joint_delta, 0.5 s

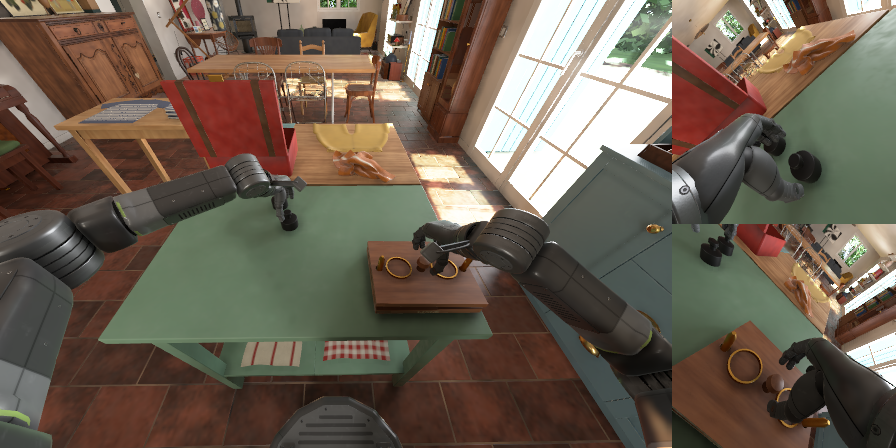R joints 41 51 -32 132 42 -90 41, 440 -216 97, 5 -2 -100, 98 19 5, 57, tips 15 11 124, 24 82 125, 7 82 125, -10 40 66, -21 39 60. L joints 88 37 -87 88 51 -59 54, 635 149 89, 10 -1 -99, -99 13 -11, 77, tips 14 -1 124, 21 -93 126, 4 -92 125, -12 -93 121, -28 -93 108. Torso joints 239. Base. Head 0 40. Camera 122 -1 530, 70 0 -71, 0 -100 0

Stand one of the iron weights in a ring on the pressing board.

R473622641493627569454501t500501500i500500500m500500500r500500500l500500500 L453495493485457538513500t500500500i500500500m500500500l500499500 B500500500
